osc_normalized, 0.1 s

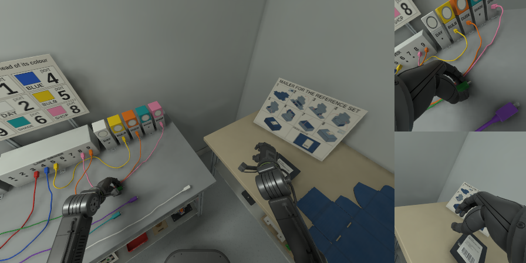R 465 -232 1015, 52 2 -85, 76 -48 45, 21, tips 13 22 104, 20 56 106, 5 57 105, -8 34 56, -18 33 50. L 381 338 864, 13 -23 -96, -88 -47 0, 21, tips 13 -22 104, 20 -56 105, 6 -56 105, -8 -34 56, -18 -32 50. Base. Head 0 48. Camera 130 0 1513, 67 0 -74, 0 -100 0

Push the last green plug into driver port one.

[0.000, 0.000, 0.000, 0.000, 0.000, 0.000, 0.47, 0.000, 0.000, 0.000, 0.000, 0.000, 0.000, 0.000, 0.000, 0.000, 0.000, 0.000, 0.000, 0.000, 0.000, 0.000, 0.000, 0.000, 0.000, 0.000, 0.000, 0.000, 0.47, 0.000, 0.000, 0.000, 0.000, 0.000, 0.000, -0.006, 0.005, 0.004, 0.000, 0.000, 0.000, 0.000, 0.000, 0.000, 0.000, 0.000, 0.000, 0.000, 0.000]
